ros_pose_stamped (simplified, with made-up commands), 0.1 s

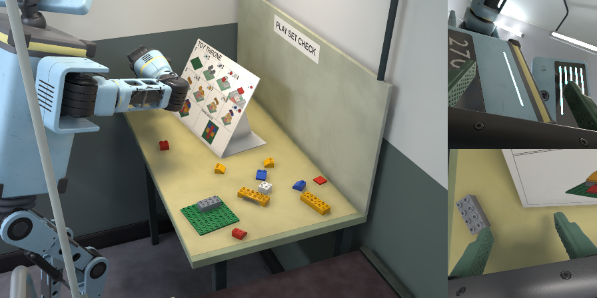R 577 44 73, 43 7 -90, -11 -99 -13, 76. L 233 108 240, -4 -82 57, 63 42 65, 110. Base. Camera -590 -1353 987, 62 57 -54, 67 -74 0
right_pose: {position: {x: 0.5769, y: 0.0444, z: 0.0729}, orientation: {x: -0.972, y: 0.069, z: -0.218, w: 0.052}}
right_gripper: {position: 0.0762}
left_pose: {position: {x: 0.2330, y: 0.1084, z: 0.2399}, orientation: {x: 0.443, y: 0.138, z: -0.306, w: 0.831}}
left_gripper: {position: 0.1100}
base: {forward: 0.0000, left: 0.0000, turn_left: 0.000}

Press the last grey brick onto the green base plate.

right_pose: {position: {x: 0.6020, y: 0.0920, z: 0.0677}, orientation: {x: -0.970, y: -0.003, z: -0.242, w: 0.040}}
left_pose: {position: {x: 0.2331, y: 0.1086, z: 0.2400}, orientation: {x: 0.443, y: 0.138, z: -0.306, w: 0.831}}
